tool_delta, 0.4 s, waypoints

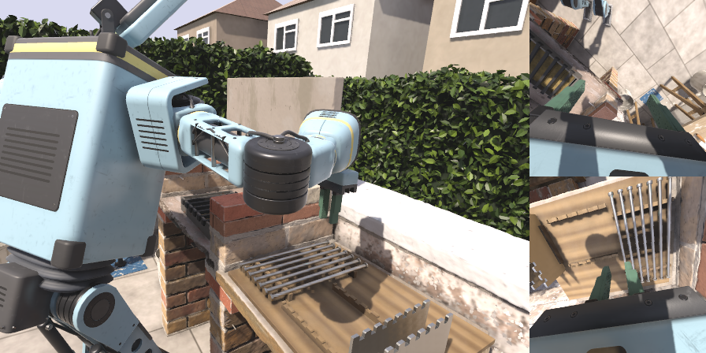R 167 285 721, -1 100 0, -52 -1 86, 26. L -564 106 1220, 0 100 0, -91 0 41, 110. Base. Camera 506, 1 26 97, 100 -5 0

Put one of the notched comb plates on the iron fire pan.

R527359526501500500500 L500500499
